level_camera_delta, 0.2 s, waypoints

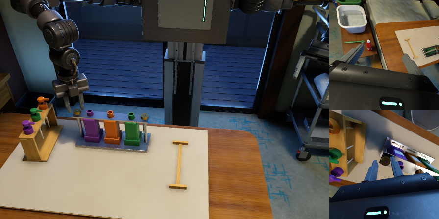R -324 652 853, -1 100 0, 88 1 48, 36. L 467 473 759, -42 64 -65, -85 -3 53, 110. Base. Camera 820, 0 61 79, 100 -1 0

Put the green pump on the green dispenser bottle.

R488488503504477503520 L500500500 B500500500
